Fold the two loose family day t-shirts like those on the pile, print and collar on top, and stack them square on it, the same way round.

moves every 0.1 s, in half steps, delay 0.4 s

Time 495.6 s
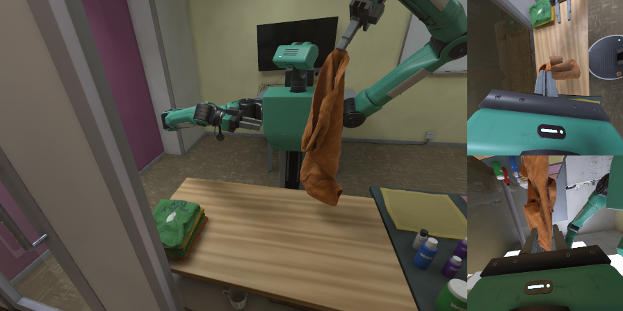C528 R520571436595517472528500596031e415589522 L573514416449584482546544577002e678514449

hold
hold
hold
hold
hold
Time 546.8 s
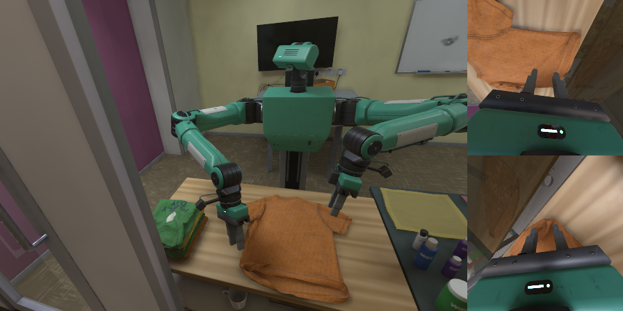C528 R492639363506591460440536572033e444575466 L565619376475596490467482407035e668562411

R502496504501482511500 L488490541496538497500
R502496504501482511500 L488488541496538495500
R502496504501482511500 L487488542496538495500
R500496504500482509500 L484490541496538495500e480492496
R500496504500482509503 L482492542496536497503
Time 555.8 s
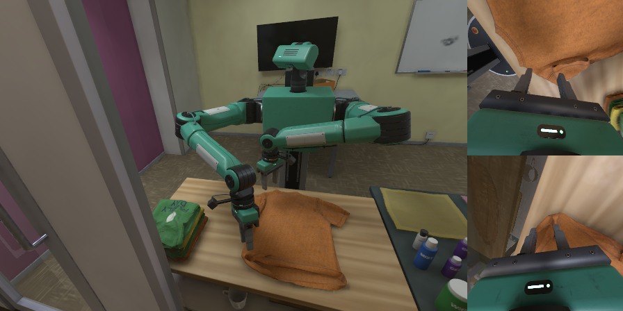C528 R501643366503596471473529592036e450576460 L528643441500600500428500431054e612566406

R510510502502528490500e509504491 L481506498498466501497e481496507
R510512502505528491500 L481510498498468501500e480504505
R510512502505526491497 L481512498500466500496
R512514501502526490497 L483514497500466500500
R510514502502526490500 L483514497501468502500
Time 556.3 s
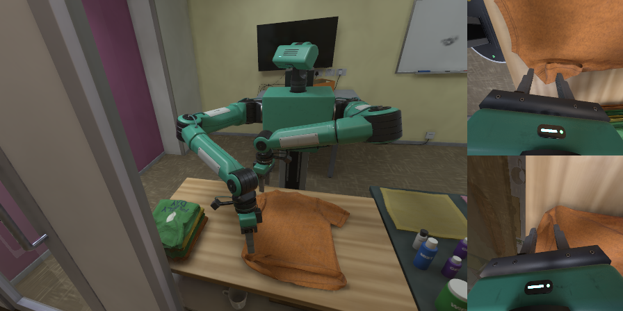C528 R503646366505596472503528596036e451577459 L522645440500600500457500410044e607565408

R508508503502516495500 L491508500501480502500
R505500502
L503500501
hold
hold
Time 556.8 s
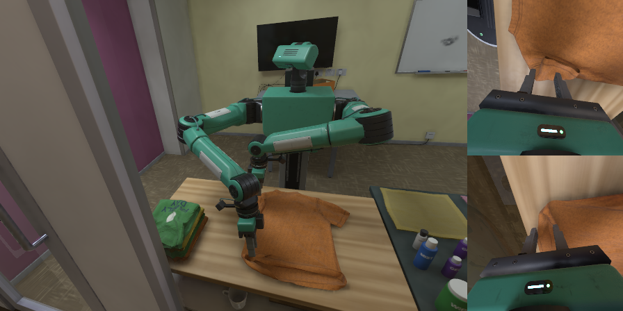C528 R505650366507596473524524594033e452579458 L518649439500600500480500402040e603567409

hold
R510492506498486505503
R517488512495472513505 L504500503
R519488513494466516500 L504502503
R519490513496466515500 L504502503
R518492514496466515500 L503502501
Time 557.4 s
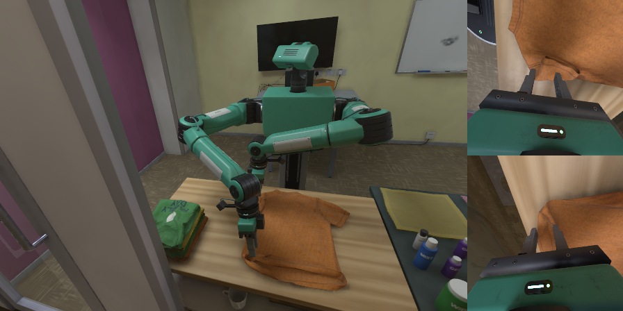C528 R506649367506596473520525595036e452579458 L518649439500600500481500402040e603567409

R517494512496466515504 L503502501
R517494512496466515500 L503502501
R519494511496466515500 L503502501
R519496511496466515500 L503502501
R519498511496466515504 L504502503499500498500
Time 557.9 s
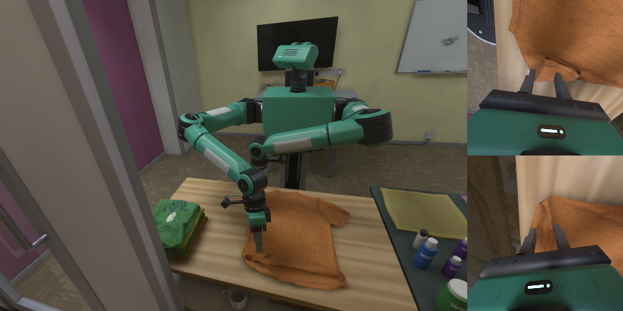C528 R510647370502595470488530595042e453576458 L518650439500600500480500402040e603568409

R516498510496466515500 L504502503
R516496510496466515500e507490497 L503502501
R518498509496468515500e509488496 L503502501
R518500509499470516504 L503502501
R518504509499470516500 L503502501
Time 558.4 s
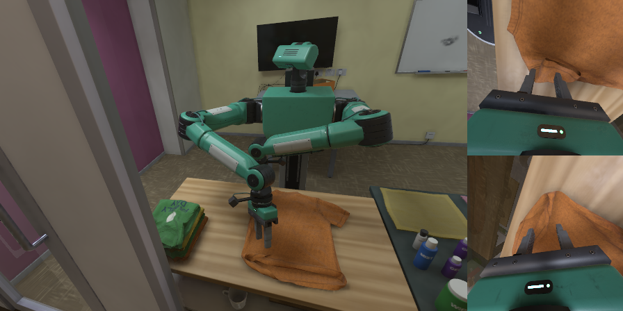C528 R514647373498594467451528582046e455574457 L519651439501600500480500402040e602568409

R517504508499470516500 L503502501
R518506509501470515500 L501504502
R518506509501470517504
R516508510500470518500 L503502501
R515510508499470516500 L503502501
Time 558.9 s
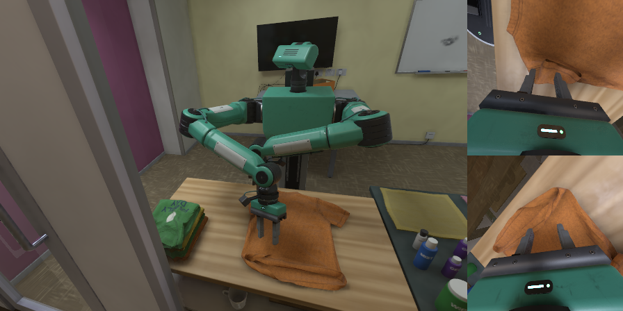C528 R519648375494593464425520563050e457571456 L519652439500600500480500402040e602569408

R514512507499470516500 L503504501
R513514505499470516504 L503504501
R511514504499470516500 L503504501
R506514504501472515500 L501504502
R505516502500482509500 L501504502
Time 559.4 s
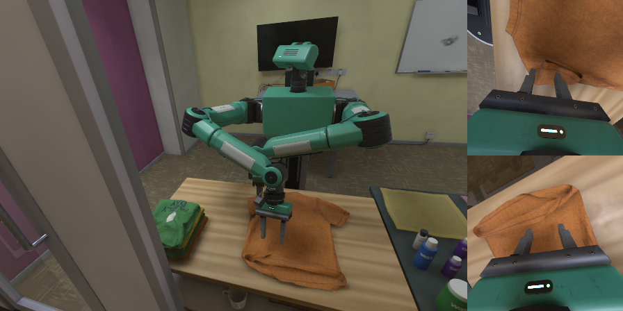C528 R522650376491592462409508542054e461570454 L519653439500600500480500402040e602570408

R504522500 L501504502
R503528496 L503506501
R502528495 L503506501
R501516497
hold
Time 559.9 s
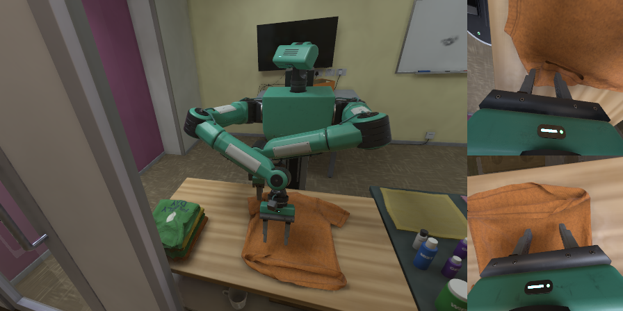C528 R524656377489591459402497520058e463571452 L519655439501600500480500402040e602570408

hold
hold
hold
R498500487501500502500
R495500476e515502491
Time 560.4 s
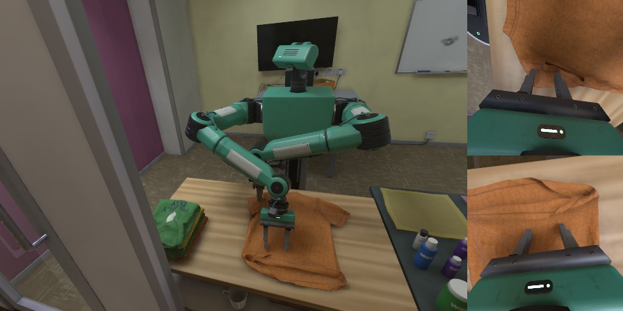C528 R524660376489591459402497520058e464574451 L519656439501600500480500402040e602571408

R495498471
R494496469
R493498472
R493500472
R493500472
R494498474
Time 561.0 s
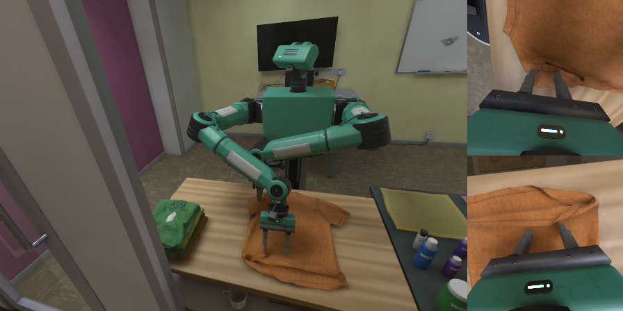C528 R523660369488591460402496520058e466574450 L519656439500600500480500402040e602571408

R495496471
R494498469
R493498470
R493498470
R495498471
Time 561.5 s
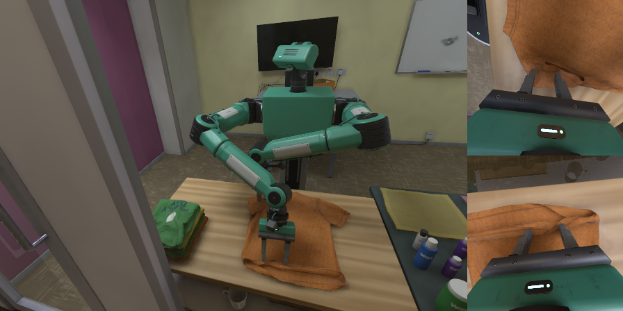C528 R521660361488591460402496520058e469577448 L519656439501600500480500402040e602571408

R496498473
R496498482
R498496490500500500497
R496488495
R495480503498500501497
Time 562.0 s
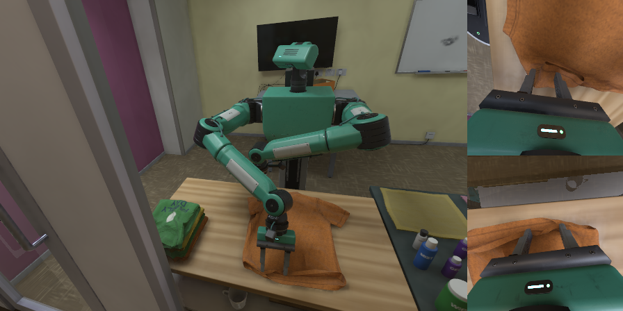C528 R519660354488591460402496520058e473580446 L519656439500600500480500402040e602571408

R490466507
R485454509500500500497
R478444510
R480444514
R489462510
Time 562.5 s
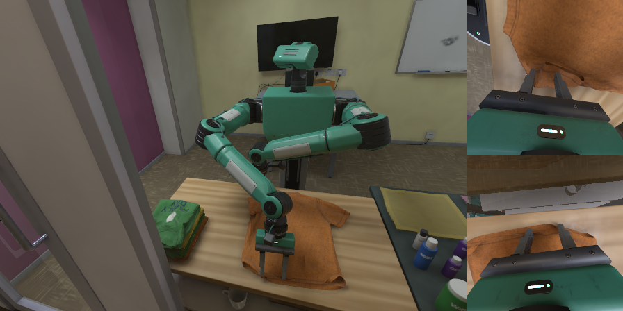C528 R517658352488591459402496520053e472578446 L519656439500600500480500402040e602571408

R497486504
hold
hold
hold
hold
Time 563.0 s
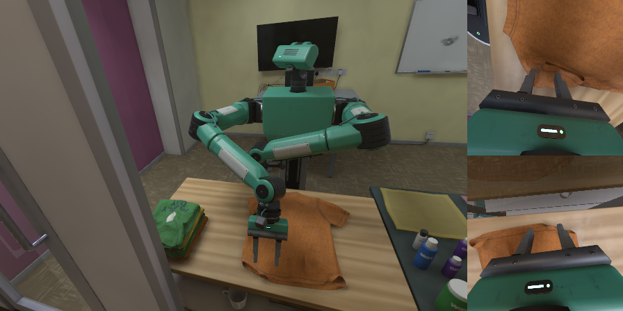C528 R513646354488591459402496520050e467572449 L519656439500600500480500402040e602571408

R504498503
hold
hold
hold
R471498518504500498497 L501500502
R441500534505500496500 L499504503
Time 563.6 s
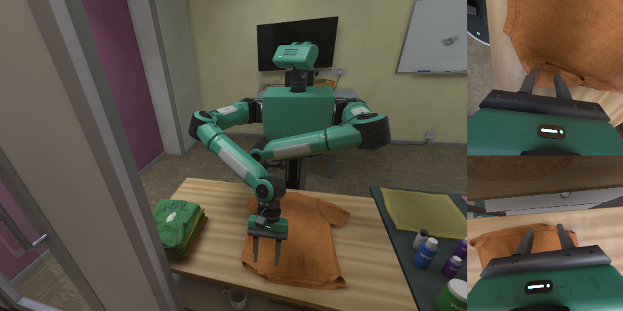C528 R513646354488591460402496520050e467572449 L519656439500600500480500402040e602571408

R431504537505500491500 L497506504498500501500
R443508534507500492493e455508530 L499504503
R459512526507500492500e470508521 L503504501
R474512519506500493500 L503506501501500502500
R484516514 L503506501
R491518509 L503506501
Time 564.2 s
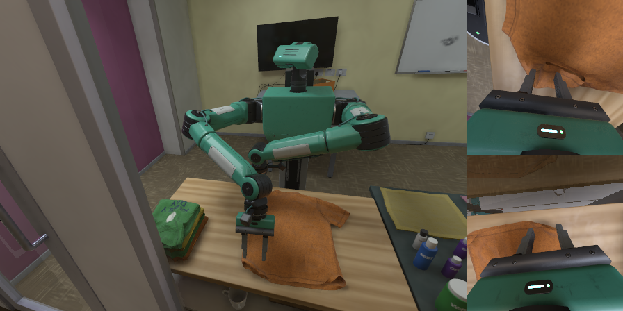C528 R501647360492592463402500520040e456573457 L518657439500600499480499402040e601571408

R496524506 L503508501
R496528506 L503508501
R498532505 L503510501
R500532504 L501510502
R502520504
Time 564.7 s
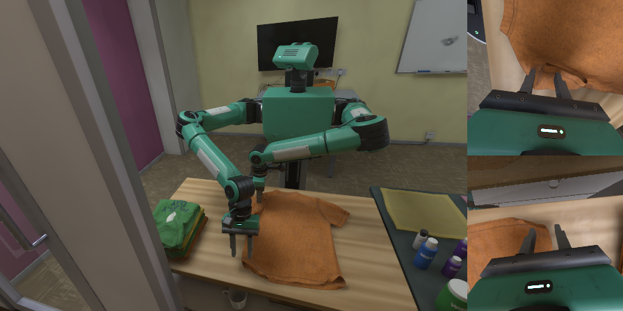C528 R495652364496594466402503520040e452575460 L518659439500600500480500402040e601573408

L504500503
hold
hold
hold
hold
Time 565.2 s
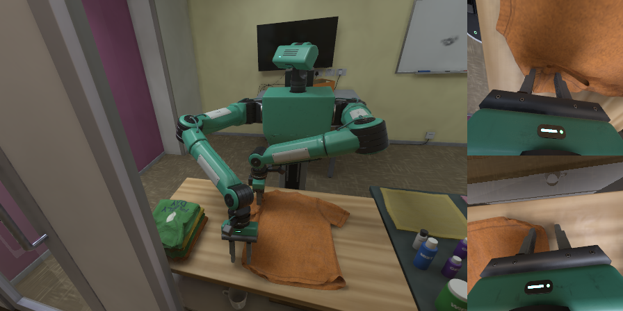C528 R494659364496594466402503520040e451579459 L518661439500600500480500402040e601574408

hold
L503498501
hold
hold
R506504504 L503500501
R511508508 L503502501
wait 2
L503498501
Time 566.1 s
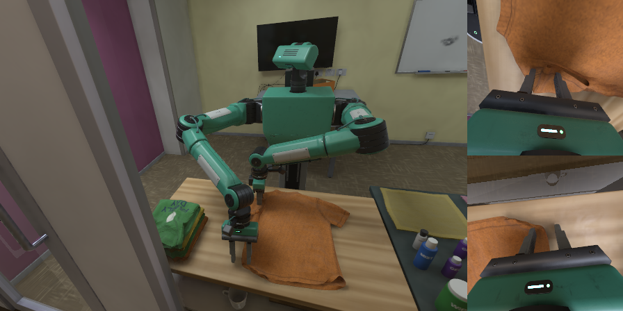C528 R495660365496594466402503520040e451579459 L519661439500600500480500402040e601574408

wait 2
R503500501
R502502499
R502504499
hold
R502502499
R502504499
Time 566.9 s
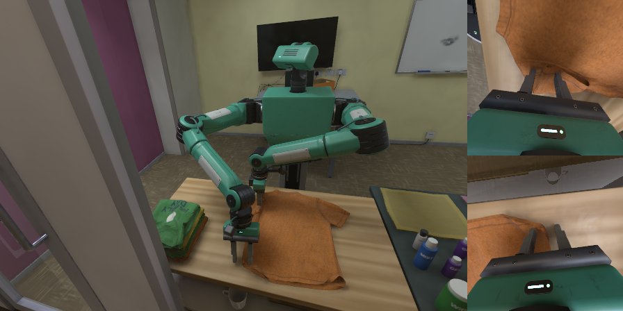C528 R495661365496594466402503520040e452579459 L519662439500600500480500402040e601575408

hold
R503502501500500500494
R504502500
R507502501501500502487
R507502501
R509502500500500500493
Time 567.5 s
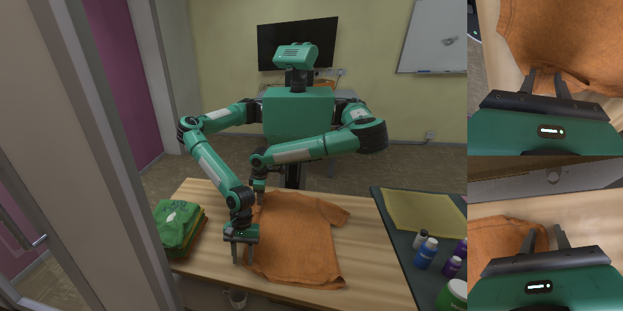C528 R495662365496594466402503520040e452580459 L519662439500600500480500402040e601575408

R509502500
R509504500501500502494
R509504500
R509504500500500500493
R509504500500500500493
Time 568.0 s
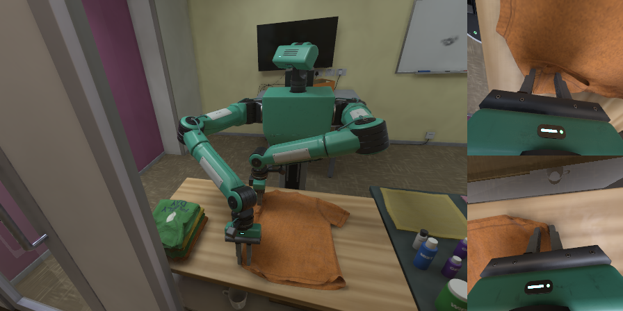C528 R497662365496594465402504520019e452580458 L519662439500600500480500402040e601575408

R507504501
R509504500
R509504500
R507504501
R505504502
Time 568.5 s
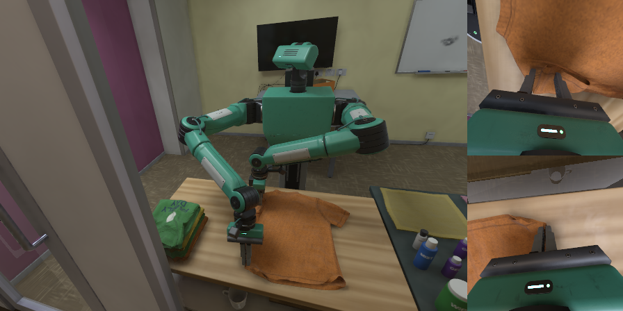C528 R499661364496594466402503520004e454580457 L519662439500600500480500402040e601575408

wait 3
L501500497500500500495
L500500496500500500490
L500500496
L500498496500502500494
L502498495
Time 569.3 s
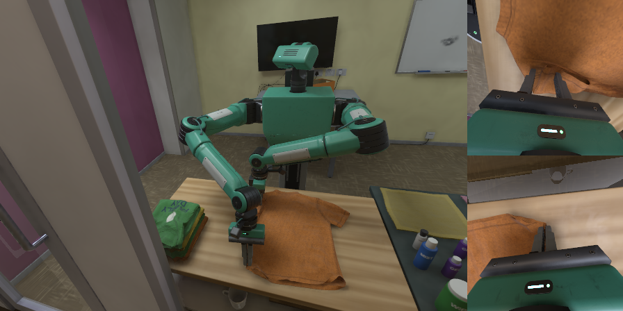C528 R500661364496594466402503520004e454580457 L519662439500600500480500402040e601575408

L502498495500500500495
L500500496
L500500496500500500494
L500498496
L500498496500500500496
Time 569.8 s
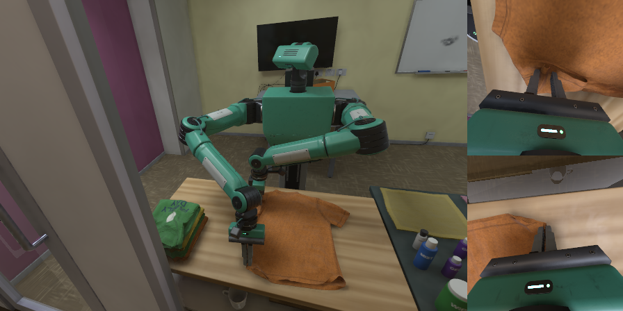C528 R500661364496594466402503520004e454580457 L518662437500600500480500402019e601575408

L500498496
L501498497500500500495
L501498497
L501498497
hold
